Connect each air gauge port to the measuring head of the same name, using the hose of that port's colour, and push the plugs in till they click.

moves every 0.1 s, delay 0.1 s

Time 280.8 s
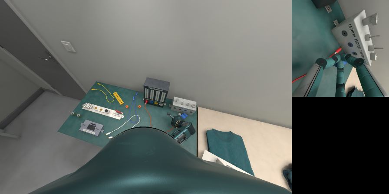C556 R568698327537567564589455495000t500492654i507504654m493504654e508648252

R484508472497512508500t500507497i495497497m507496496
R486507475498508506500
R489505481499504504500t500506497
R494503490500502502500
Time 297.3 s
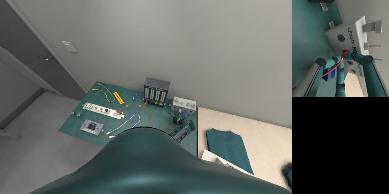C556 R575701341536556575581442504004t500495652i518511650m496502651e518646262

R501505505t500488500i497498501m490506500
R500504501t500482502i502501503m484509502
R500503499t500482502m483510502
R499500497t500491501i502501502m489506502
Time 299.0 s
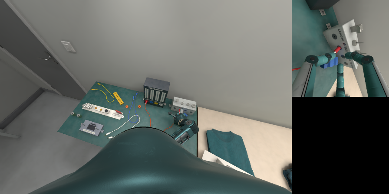C556 R573689332536558573582443505031t500476653i520512652m479512653e512647254

R500477500e500478500
R500475500e500479500
R500476500e500479500
R500480500e500479500
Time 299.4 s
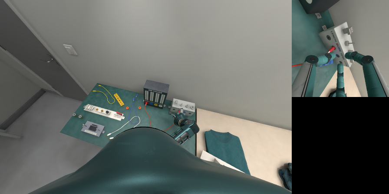C556 R573689332536558573582443505031t500476653i520512652m479512653e511647254

R500489500e500482500
hold
hold
hold
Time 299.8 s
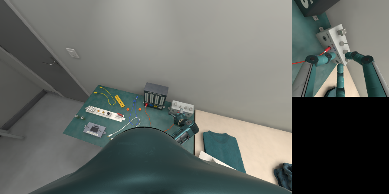C556 R573690332536558573582443505031t500476653i520512652m479512653e512647254

hold
hold
R485502496498495500500t500499500i502501500m499501500
R470504492497489499500
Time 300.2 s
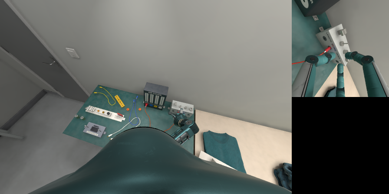C556 R572690332535558574582443506031t500476653i520512652m479512653e512647254

R460506489496486499500
R456506487496484499500t500499500
R453507487495483498500
R453508487495483498500
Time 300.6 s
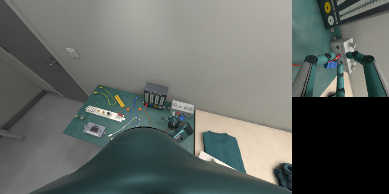C556 R554693327520562576577442527034t500475653i522513652m478513653e505649250

R454508487495482499500
R455508487495482499500
R454508488495483498500
R453507488495483499500
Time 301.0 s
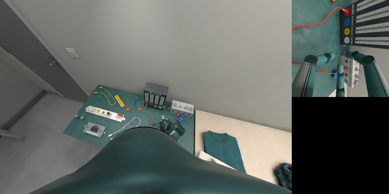C556 R536696323504567574567443547034t500474653i522513652m478513653e497649244

R452507488495482499500
R452507488495482499500
R453507487495483499500
R453507487495483499500
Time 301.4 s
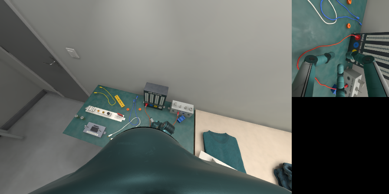C556 R512700317485573567549447569034t500474653i522513652m478513653e492649237

R453508487495483499500
R454507487495483499500
R454508486495482498500
R455508487495482498500
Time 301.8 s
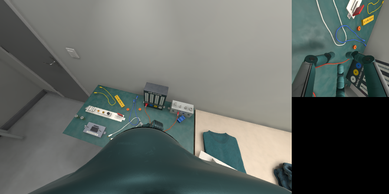C556 R492703311472578555528452583034t500474653i522513652m478513653e492648231

R454508486496483499500
R453507485496483499500
R452507484496483499500
R452506484496483499500
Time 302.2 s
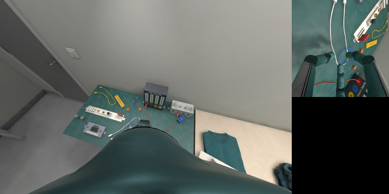C556 R471707304462583542505457590034t500474653i522513652m478513653e497648230

R452506483496483500500
R453506483495483499500
R454507485495483499500
R457509486494483498500
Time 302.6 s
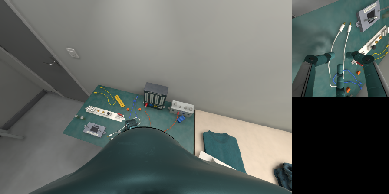C556 R453709298456585528484462591034t500474653i522513652m478513653e500649237

R464511489493483497500
R470512492493483497500
R476513494492485496500
R482512495493487496500
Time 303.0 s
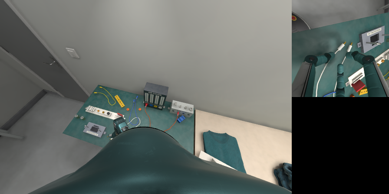C556 R436715292455589506457473586034t500474653i522513652m478513653e494649249

R490507497495492498500
hold
R500500500500499500500
hold
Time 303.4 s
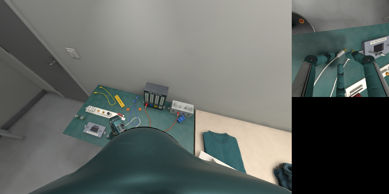C556 R432717290458591496448479583034t500474653i522513652m478513653e488648256

hold
R490500506
R479501513
R471501519
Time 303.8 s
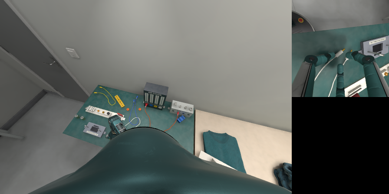C556 R429717293458591497448479583034t500474653i522513652m478513653e486647258

R468502520
R474503515500500499500
R486504506500500497500
R504503495501499492500
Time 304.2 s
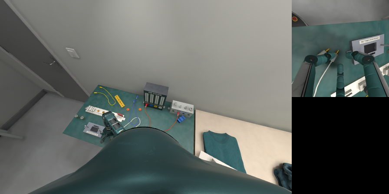C556 R418719299459591496448480583034t500474653i522513652m478513653e476643268

R518502485502498486500
R523504482502498485500
R521506483502498486500
R515510488501499491500
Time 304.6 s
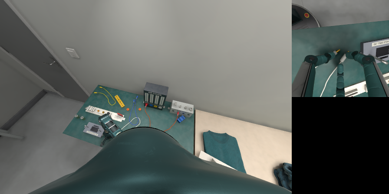C556 R424720295474597498443487581034t500474653i522513652m478513653e474643267

R508513494500500496500t500503500i498499500m503498500
R503513498t500505500i496498500m505497500
R500510499t500505500i496498500m505497500
R500506500t500505500i499500500m505497500
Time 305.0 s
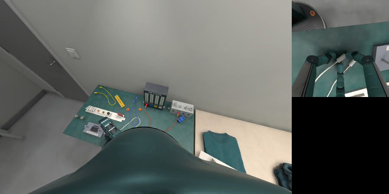C556 R428725291482598498442491581029t500478653i521512653m482511653e474643265

R502505499t500505500m505497500
Rt500505500m505497500
Rt500505500m505497500
Rt500505500i499499500m502499500
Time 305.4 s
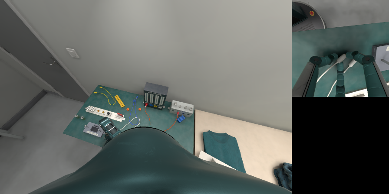C556 R428725292482598498442491581021t500484652i522513653m487508653e473643266

Rt500501499i496498498m503498498
Rt500504498i491495497m507496496
Rt500507496i487493495m511494494
R501502500501501500500t500510495i484491493m514492492
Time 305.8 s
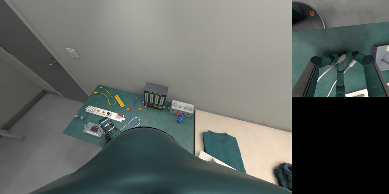C556 R428726291482598498442491581020t500485652i522513652m488507652e473643266

R502494500504506503500t500518490i474485486m523487484
R502483500506511506500t500524485i470483480m529483476
R504477502508513509500t500520487i476486483m523487481
R508477503509514509500t500515490i477486485m516491488
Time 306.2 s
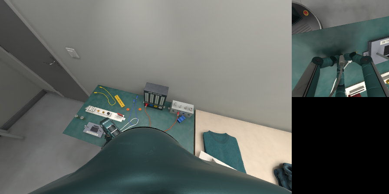C556 R428721291476597506451482586003t500492649i516509650m497502647e479646261

R513478506509515509500t500517489i474485482m517490487
R517478511508515508500t500515491i477486485m515491490
R523480515508515507500t500518488i475484482m518490486
R527483518508515507500t500516490i477486485m516491489
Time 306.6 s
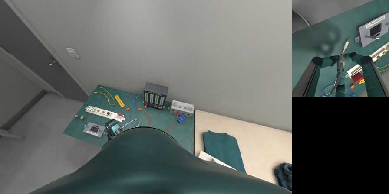C556 R434711296468591525474466590004t500491649i515509650m497502648e491649250

R533486521507516507500t500517489i476485484m517490488
R536488523507516507500t500518488i475484482m518490486
R537492523507516506500i475484482
R537495523507516506500i475483482
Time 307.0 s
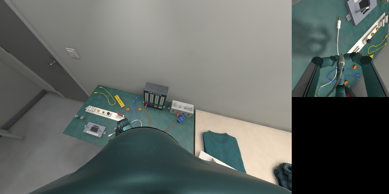C556 R448705305467585542499455590004t500491649i515509650m497502648e499649241

R536498524507516507500i475483482m517490487
R536500523507516507500i475483482
R535501522507516506500i475483481
R535501522508516506500i475483481
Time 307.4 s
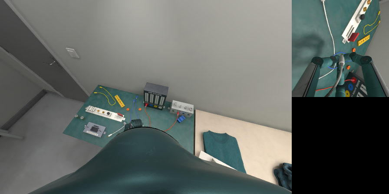C556 R465704315470576557525448582004t500491649i515509650m497502648e500648233

R535500521508515506500t501519487i475482481
R536500520508515506500t501519487i475482481
R537498519508516506500t501519487i475482481
R538498518507517506500t501517490i478483484m513492491
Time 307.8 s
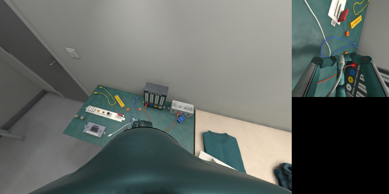C556 R480704325478566572547443567004t500491649i515509650m497502648e497648230

R538497517507516506500t501519487i475482481m516490488
R538497517508516506500t501517489i478483484m513492491
R537499515508516506500t501516490i479483485m512492492
R536501513507516506500t501513492i484485488m507495496
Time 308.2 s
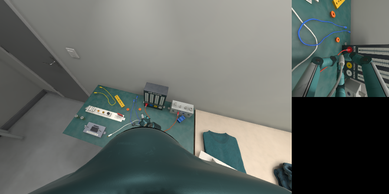C556 R497702332491556582566442547004t500491649i515509650m497502648e493648231

R536504513508516506500t501513492i484485488m507495496
R535507513508516506500t501514491i482484487m509494494
R533510513508515506500t501513492i484485488m507495495
R532513513508515506500t501515490i480483485m510493493
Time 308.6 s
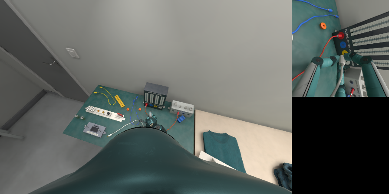C556 R513704338506546589580445523004t500491649i516509650m496502648e492649235

R531517513508515506500t501514492i482484487m508494495
R529519513508515506500t501516490i479482484m511492493
R524517510506513505500t501519488i476481481m514491490
R519514507504510504500t501520487i475481480m522487480
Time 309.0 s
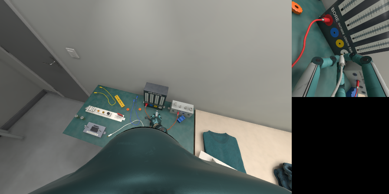C556 R527711343522536590587451499004t500491649i516509650m496502648e496649242

R511509503502506502500t501516489i478482483m517490485
Rt501511493i484485488m511493491
Rt501511493i484485488
Ri484485488m513493490
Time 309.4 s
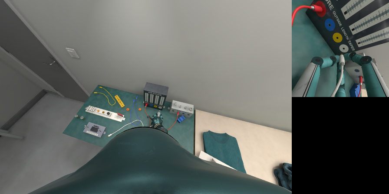C556 R531714344528535590588453491004t500491649i515509650m497502648e498649246

Rt501513492i484485488
Rt501513492i484485488
R501501504503500498500t501513492i484485488
R503503510507501495500t501513492i484485488
R504505513509501493500t501513492i484485488
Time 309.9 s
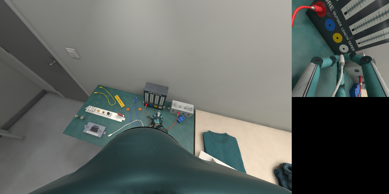C556 R531714345528533590587452490004t500491649i515509650m497502648e499649247

R504506514509501492500t501513492i484485488
R504505513508501492500t501513492i484485488
R504504511506501494500i484485489
R503502509504501496500i484485489
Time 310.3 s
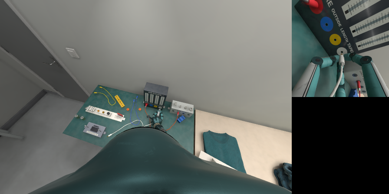C556 R533716350533518593581445482004t500491649i515509650m497502648e504648255

R503501508t501513492i484485488
R502500507t501513492i484485488
R501500507i485485488
R501500504i485485489
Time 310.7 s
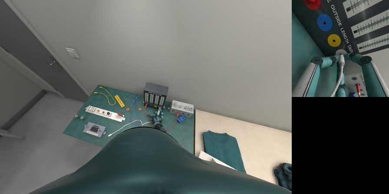C556 R534717354534513593579442479004t500491649i515509650m497502647e508647262

R501499504t501516491i482483487m515491488
Rt501518489i479482484m518490485
Rt501520487i477481482m520488482
Ri477481482
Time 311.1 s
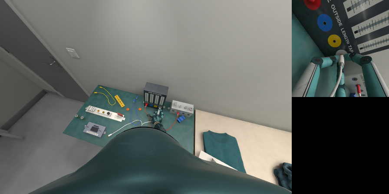C556 R534717355534513593579443479003t500491649i515509649m497502647e508647263

Ri477481482
R502500503i477481482
Ri477481482
R502500504i477481482
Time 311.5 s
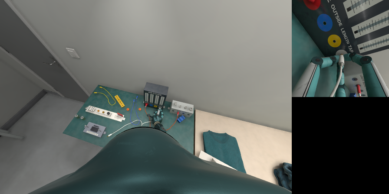C556 R535717355534513593579443479003t500491649i515508649m497501647e508646263

Ri478481482
Ri478480482
Ri478480483
Ri478480483
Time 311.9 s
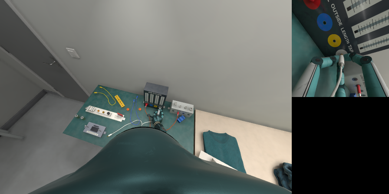C556 R535717355534513593579443479003t500491649i515508649m497501647e509646264

Ri478480483
R501500503i478480483
R501500501i478480483
R501500499i478480483
R500500498i478480483
R499500497t500518489i481481485m517490486
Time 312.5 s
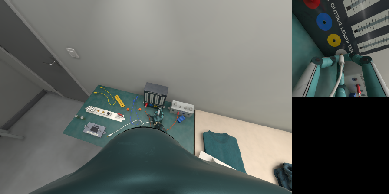C556 R535717354534513593579443479003t500491649i515508649m498501647e508646263

Rt500514492i487484490m512493491
Ri487484490
Ri487484490
Ri487484490
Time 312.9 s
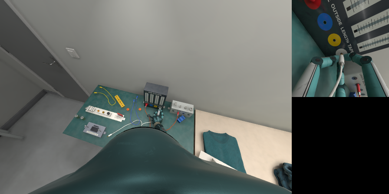C556 R535717353534513593579443479003t500490649i515509649m497502647e508647262

Ri487484490
Ri487484490
R500500501i487484490
R501500503i487484490
R501500504i487484490
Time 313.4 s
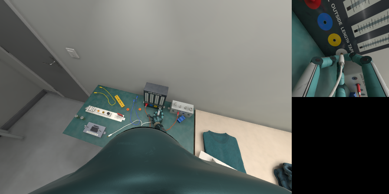C556 R535717353534513593579443479003t500490649i515509649m497502647e508647262

R501500504i487484490
R501500503i487484490
R501499503i487484490
Rt500516490i485482488m515492489
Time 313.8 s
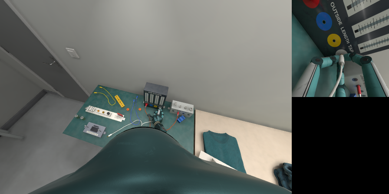C556 R535717355534513593579443479003t500490649i515509649m497502647e509646264

Rt500519488i482481486m517490486
Rt500521486i479479483m520489483
Ri479479483
R501500503i479479483
R501500504i479479483
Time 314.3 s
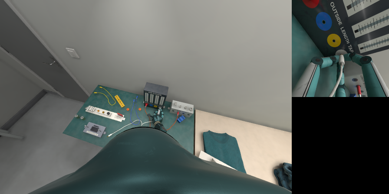C556 R535717355534514593579443479003t500491649i515508649m498501647e509646264

R501499506i479479483
R502499507t500520487i479479483
R502499508i479479483
R502499508i479479483
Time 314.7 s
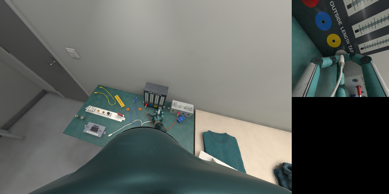C556 R536717356534513593579443479003t500491649i515508649m498501647e510645267

Rt500513492i485488490m514492489
R501499506t500503499i497496499m503498498
R501499505t500499500i500500501m499500500
R500499504t500499500i501501501m499501500
